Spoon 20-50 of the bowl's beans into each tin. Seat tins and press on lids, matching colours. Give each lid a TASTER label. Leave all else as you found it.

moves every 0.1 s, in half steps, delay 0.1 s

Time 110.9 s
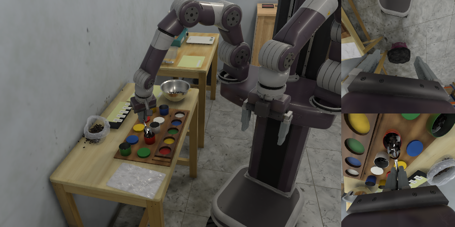C534 R464668494480593532415500447009e513559496 L559623408500600500578500437094e610533442

R502484485526480517500
R504486486526482517500
R504486484525480520500
R505486484523480520500
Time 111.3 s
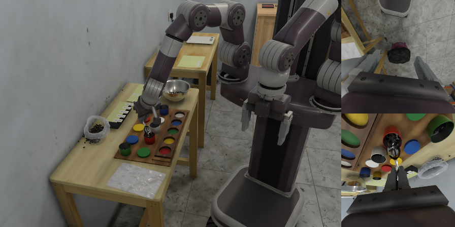C534 R464665491462581544424500434009e519561490 L560623408500600500578500437094e610533442

R506482486520482519500
R504464493512488511500
R499446504499496504500
R490452536480512496500
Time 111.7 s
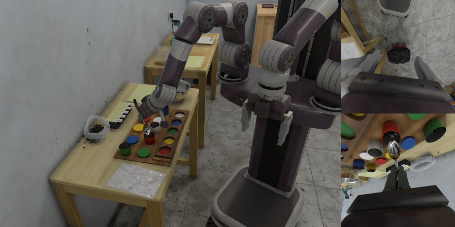C534 R464658489453575546430499429009e524558489 L560623408500600500578500437094e610533442

R483472568463528488500
R481494581451538484500
R483510581449540484500
R486518577449540484500
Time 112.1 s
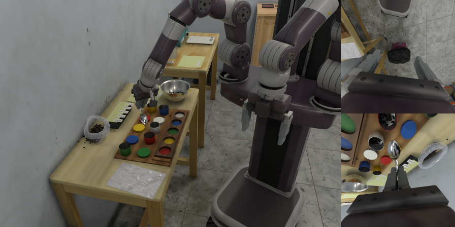C534 R460656505471592527413487452009e520550505 L560622408500600500578500437094e610533442

R487520575447542485500
R491522572448542487500
R495524566448540487500
R497524559448540487500
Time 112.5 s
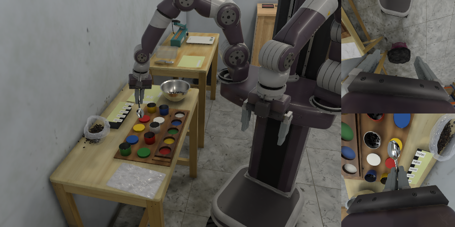C534 R458662523487599491401487492009e511551522 L559623408500600500578500437094e610533442

R497524553448540487500
R498524547448540487500
R500522540450538488500
R501512525469524495500
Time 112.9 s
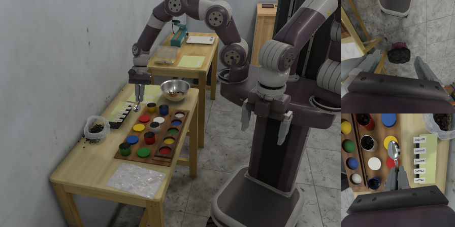C534 R457668533490591459403500523009e505561539 L559622408500600500578500437094e610533442

R502502508489508499500
hold
hold
B499499500
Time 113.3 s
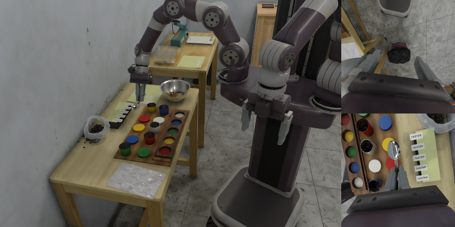C534 R457668533489590457403500524009e505562541 L560623408500600500578500437094e610533442

B495494500
B488483500
B480471500
B474462500
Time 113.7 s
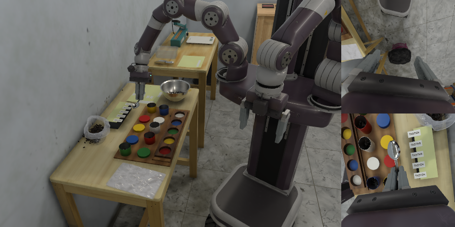C534 R455667540489590458403499524009e503562550 L558623415499600501578501437094e608533450

B469455500
B466452500
B465452500
B468455500
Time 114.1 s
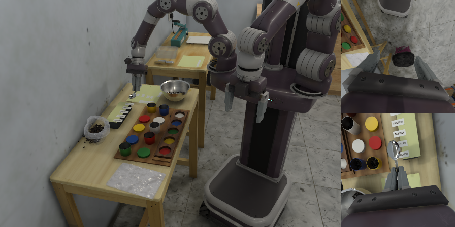C534 R448668565490590457403500524009e496562574 L550622440500600500578500437094e601533474

B473462500
B480472500
B488483500
hold
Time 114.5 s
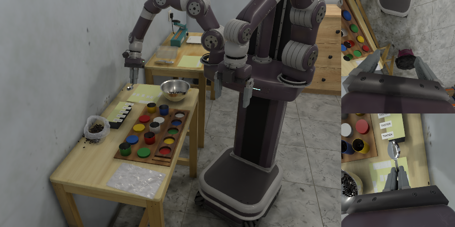C534 R444668581489590457403500524009e492562589 L546622456500600500578500437094e597533489

hold
R484518501 B500500500
R465540509
R452556515
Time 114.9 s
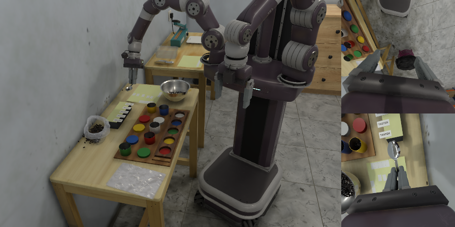C534 R440672581490590457403500524009e488567590 L546623455500600500578501437094e597533490

R448560514
R455556510
R466552506
R481542506
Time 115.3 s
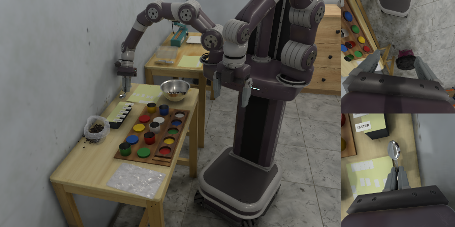C534 R430685583490590457403501524009e481581592 L546623456500600500578500437094e597533490

R491530505
R499514502
R502502499500502500519
R502498499
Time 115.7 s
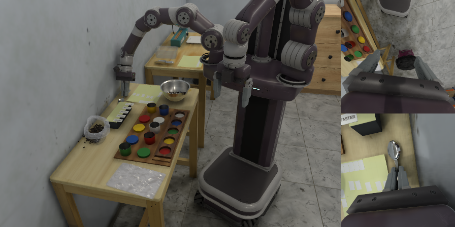C534 R429689584490590457403500524028e479585593 L546622456500600500578500437094e597533490

hold
hold
hold
hold
R506476500502498501500
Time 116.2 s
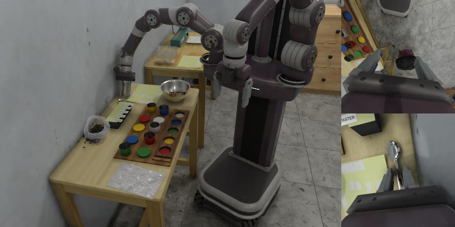C534 R429689584490590457403500525028e479586593 L546622456500600500578500437094e597533490

R515452500504496501536
R534438502512490498500
R554434506522484497500
R567434509529478498500
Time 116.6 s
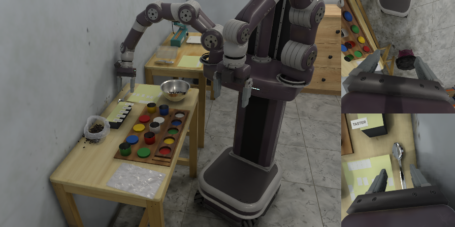C534 R436677585492594466402498518064e484572589 L546623456500600500578500437094e597533490

R572438509532476496500
R572440511532474496500
R571440512532474496500
R566444511532478494500
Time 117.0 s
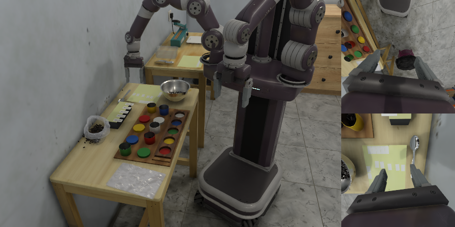C534 R450664587497599488400497499064e496554582 L546623456500600500578500437094e597533490

R557452510525480494500
R535470506516488497500
hold
hold
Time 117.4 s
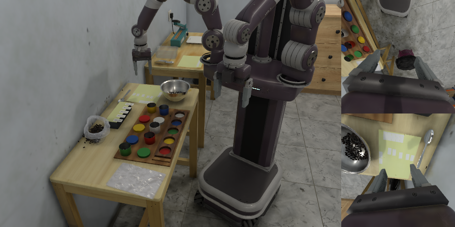C534 R458658588499600500401499490064e502547577 L546622456500600500578500437094e597533490

hold
hold
B503504500
B508512500
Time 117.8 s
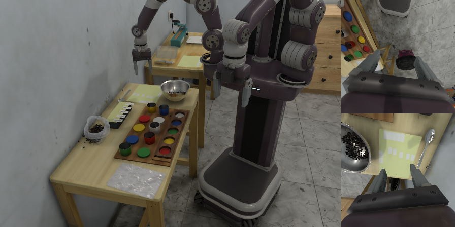C534 R458658588500600500401500490064e502547577 L546622456500600500578500437094e597533489

B515521500
B521530500
B526537500
B530543499
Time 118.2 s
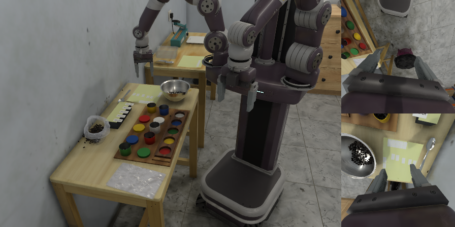C534 R462658574500600500401500490064e507547562 L551622441500600500578500437094e601533475

B533548499
B535552500
B537554500
B538555499
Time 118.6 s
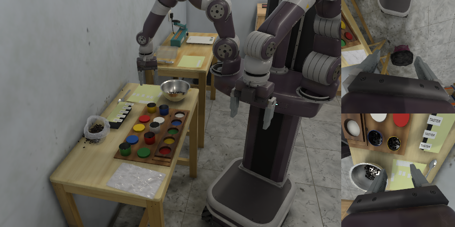C534 R469658551500600500401500490064e514547537 L557622419500600500577500437094e609533449

B538554499
B537552500
B534549500
B530544500
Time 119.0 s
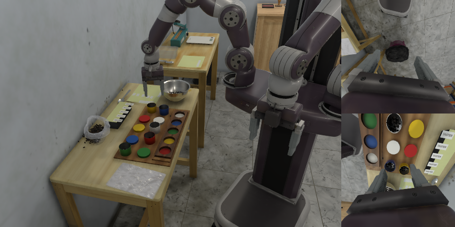C534 R477658524500600500401500490064e522547510 L564623391500600500577500437094e616533422

B526538500
B521530500
B515522500
B510514500
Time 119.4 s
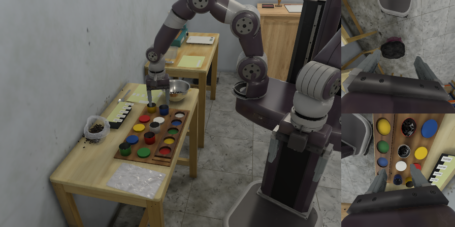C534 R482658506500600501401500490064e527547494 L570623373499600500577501437094e621533406

hold
hold
hold
hold
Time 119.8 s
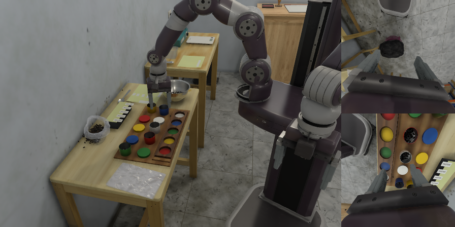C534 R483658504500600500401500490064e527547492 L571622370500600500577500437094e622533405

hold
hold
hold
hold
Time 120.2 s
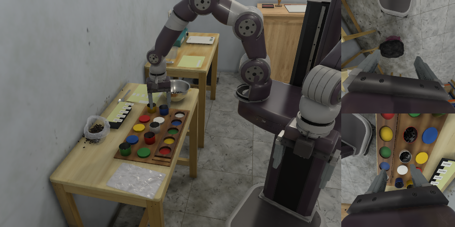C534 R483658503500600500401500490064e527547492 L571623370500600500577500437094e621533405

R488526502
R473556502
R465568502
R467562502500498500500
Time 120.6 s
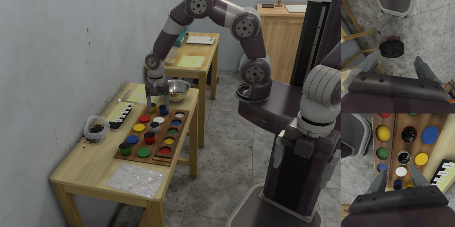C534 R479666504500600500401500490064e519555494 L571622370500600500577500437094e622533405

R481538500
hold
R502498499
hold
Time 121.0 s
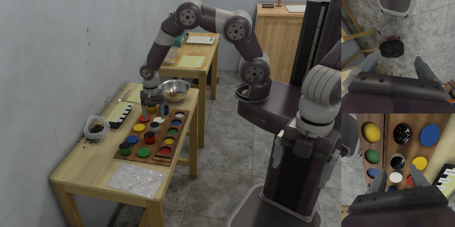C534 R475673504500600500401500489064e516559494 L570622370500600500577500437094e622533405

hold
hold
hold
R503522491
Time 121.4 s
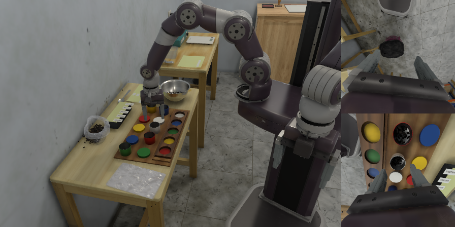C534 R475673504500600500401500489064e516559494 L570622370500600500577500437094e622533405

R504544484
R500552487
R501546496
R504528499
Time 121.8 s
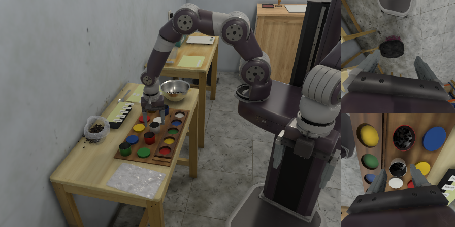C534 R475683501501600500401501489064e511566494 L570623370500600500577500437094e622533405

R502508499
hold
hold
R502498501500500500460
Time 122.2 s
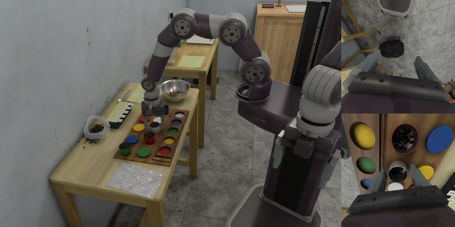C534 R475685501500600500401500489064e511567494 L571622370500600500577500437094e622533405

R502498501500500500460
R502498501500500500460
R502498499500500500490
R502498499500500500490
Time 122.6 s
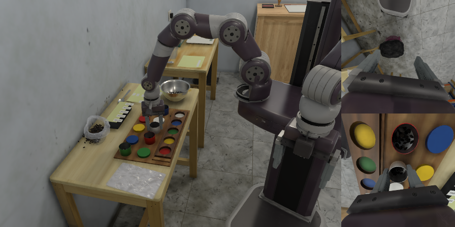C534 R475685501500600500401500489047e511567494 L570622370500600500577500437094e622533405

R502498499500500500490
hold
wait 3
R502470501
R505444503500502500500
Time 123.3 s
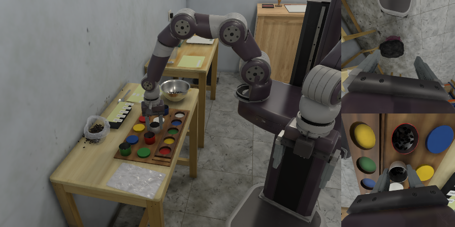C534 R475683501500600500401500489047e512566494 L570623370500600500577500437094e622533405

R520438519500512500500
R541448538500524500500
R557470556500532500500
R567490567500540500500
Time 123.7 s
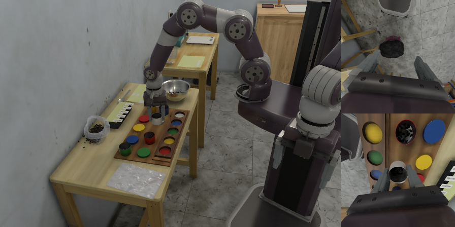C534 R481672507500600500400500501047e520556498 L571623370500600500577500437094e621533405

R572498572500542500500
R573500574502542499500
R575502573501542498500
R572500572501542498500
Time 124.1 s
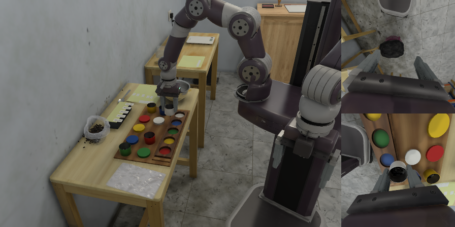C534 R496672523499600500405500532047e528554507 L570622370500600500577500437094e621533405

R568500565502540499500
R559500557502534499500
R536500535502520499500
R514500512501508498500
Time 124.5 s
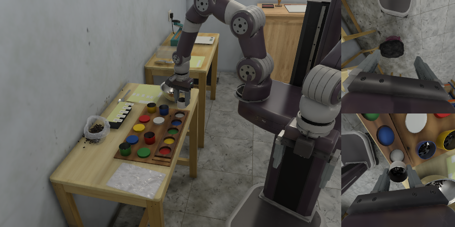C534 R509673536499600500417500556047e535553514 L571622371500600500577500437094e622533405

hold
R502498499500500500500
R502498499
hold
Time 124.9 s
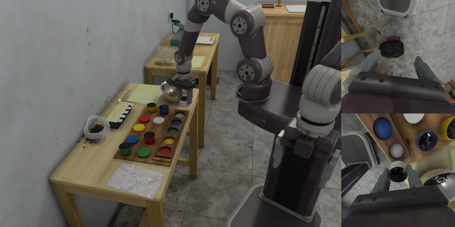C534 R510673537500600500418500557047e535554515 L570622370500600500577500437094e622533405

hold
hold
R488500483
R477504467
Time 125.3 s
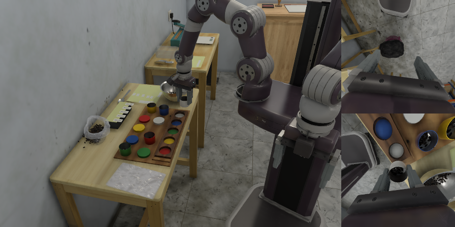C534 R509673535500600500418500557047e534554514 L571622371500600500577500437094e622533405

R475514466496500493500
R479522471490500486500
R484526482486500483500
R491528490486500481500
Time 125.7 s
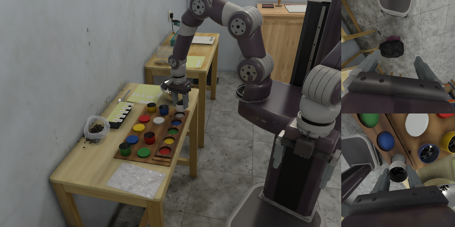C534 R504678529510599494419511557047e526559513 L570622370500600500577500437094e622533405

R496524495486500483500
R499516498490500486500
R499508502
R497502503501500504500
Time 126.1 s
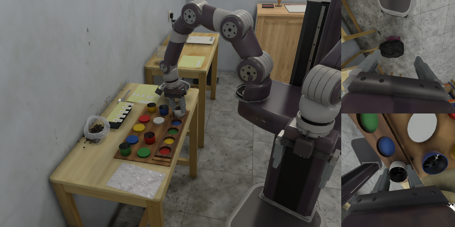C534 R503682529520597487420524556047e521566517 L570622370500600500577500437094e622533405

R500500500509500514500
R504502499515500523500
R506506498518500524500
R505508496517502522500
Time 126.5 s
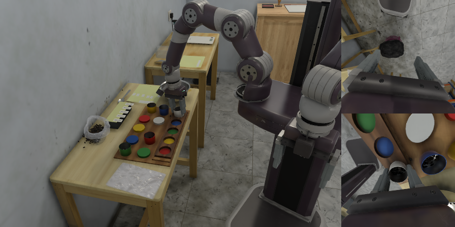C534 R503683529508599494418510557047e525563514 L571622370500600500577500437094e622533405

R503504497510500514500
hold
hold
hold
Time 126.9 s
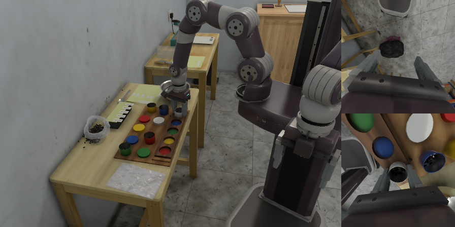C534 R503684528500600500418500557047e526562513 L571622370500600500577500437094e621533405

hold
R502500499
R502502499
hold
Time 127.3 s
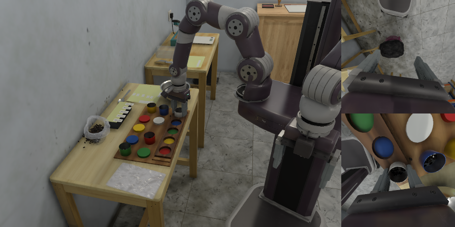C534 R503684528500600500418500557047e526562513 L571622370500600500577500437094e622533405

hold
R502502499500502500512
hold
hold
hold
